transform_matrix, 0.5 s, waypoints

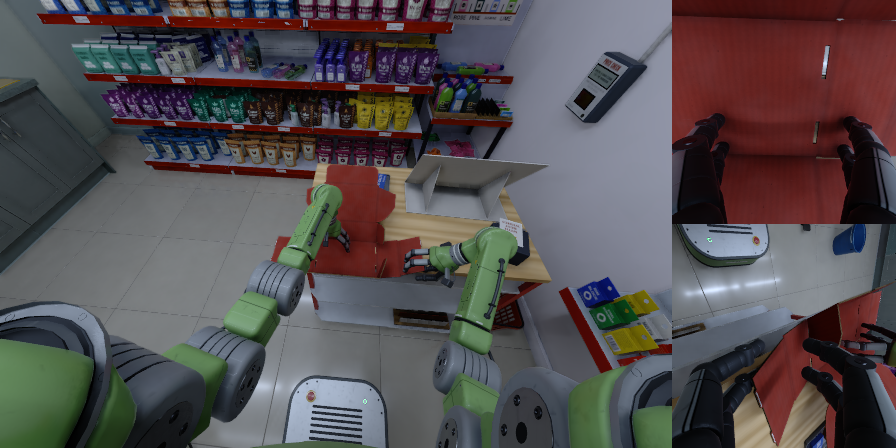R 482 -218 934, 11 56 -82, 15 81 57, 41, tips 19 -28 147, 18 29 147, -18 28 146, -18 -30 147. L 595 72 875, 1 0 -100, 1 100 0, 126, tips 18 74 147, 18 -74 146, -18 -74 147, -18 74 146. Base. Head 5 52. Camera 106 5 1622, 62 5 -78, 8 -100 0
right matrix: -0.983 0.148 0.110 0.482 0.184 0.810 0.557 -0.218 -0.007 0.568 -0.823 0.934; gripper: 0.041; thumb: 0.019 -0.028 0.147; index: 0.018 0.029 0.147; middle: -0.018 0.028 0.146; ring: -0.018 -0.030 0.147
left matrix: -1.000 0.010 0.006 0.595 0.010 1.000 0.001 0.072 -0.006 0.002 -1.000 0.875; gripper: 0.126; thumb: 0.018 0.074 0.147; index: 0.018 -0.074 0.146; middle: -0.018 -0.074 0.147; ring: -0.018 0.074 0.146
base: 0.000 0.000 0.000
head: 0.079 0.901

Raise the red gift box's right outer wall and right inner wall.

right matrix: -0.984 0.158 0.085 0.484 0.179 0.863 0.473 -0.138 0.002 0.480 -0.877 1.008; thumb: 0.018 -0.029 0.147; ring: -0.018 -0.027 0.146
left matrix: -1.000 0.006 0.000 0.593 0.006 1.000 0.000 0.072 0.000 0.000 -1.000 0.867; gripper: 0.117; thumb: 0.018 0.070 0.148; index: 0.018 -0.072 0.147; middle: -0.018 -0.072 0.147; ring: -0.018 0.070 0.148
